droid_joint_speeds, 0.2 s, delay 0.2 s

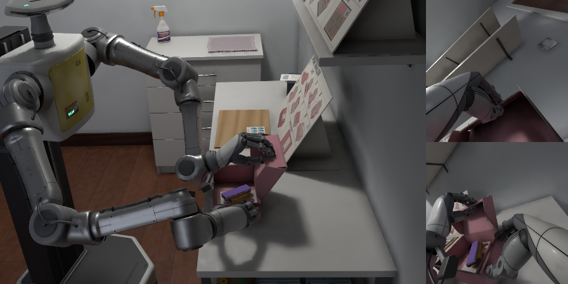R joints 33 42 -13 80 103 -63 12, 697 -234 867, -23 86 -46, 96 28 4, 64, tips 12 10 134, 25 91 135, 6 91 135, -11 91 132. L joints 91 0 -124 63 9 -102 135, 780 -113 972, 92 26 -30, -29 -9 -95, 0, tips 18 -44 134, 24 -60 136, 7 -61 136, -11 -60 132. Torso joints 654. Base. Camera 950 -1261 1659, -24 84 -48, 97 25 -5

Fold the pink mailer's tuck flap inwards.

[0.00, 0.00, 0.00, 0.00, 0.00, 0.00, 0.00, 0.38, -0.001, 0.002, -0.005, 0.000, 0.000, 0.000, 0.000, 0.000, 0.000, 0.000, 0.000, 0.000, 0.00, 0.00, 0.00, 0.00, 0.00, 0.00, 0.00, 1.00, 0.000, 0.000, 0.000, 0.000, 0.000, 0.000, 0.000, 0.000, 0.000, -0.001, -0.006, 0.001, 0.000, 0.000, 0.000, 0.00]
